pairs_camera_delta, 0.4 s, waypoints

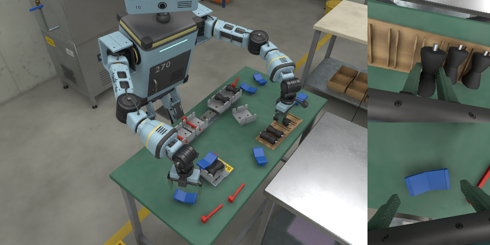R 7 274 1259, 2 72 70, 96 18 -21, 110. L 498 -17 1548, 3 72 69, -70 51 -50, 27. Base. Camera 1150, -3 -72 -69

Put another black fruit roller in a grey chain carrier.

R: position x=-1 y=+2 z=+1 | L: position x=-72 y=-28 z=-39 rotation rx=+0.2 ry=-0.5 rz=-0.2 grip=-6 | base forward=+0 left=+0 turn_left=+0.0
